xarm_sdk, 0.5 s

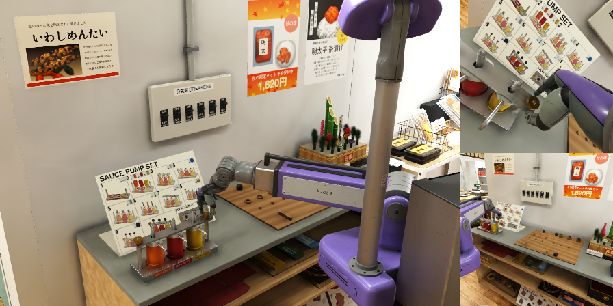R 507 431 141, -1 -1 -100, 96 29 -1, 18, tips 15 21 122, 15 74 123, 7 34 77, -8 30 70, -18 31 62. Base. Camera -859 899 925, 86 -35 -36, -38 -92 0
arm.set_servo_cartesian([506.8, 430.9, 141.5, -179.2, 0.5, 106.8])
arm.set_gripper_position(168)
arm.move_thumb(15.0, 20.7, 121.7)
arm.move_index(15.4, 74.3, 122.9)
arm.move_middle(6.8, 33.9, 77.2)
arm.move_ring(-8.2, 29.8, 70.2)
arm.move_little(-17.5, 31.2, 62.1)
base.move(0.0, 0.0, 0.0)

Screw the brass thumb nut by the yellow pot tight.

arm.set_servo_cartesian([508.5, 431.3, 142.7, -180.1, -0.2, 137.8])
arm.set_gripper_position(150)
arm.move_thumb(15.0, 22.4, 121.5)
arm.move_index(15.4, 73.1, 122.9)
arm.move_middle(6.0, 35.8, 86.0)
arm.move_ring(-8.8, 31.6, 76.7)
arm.move_little(-17.7, 32.6, 68.8)
base.move(0.0, -0.1, 0.0)
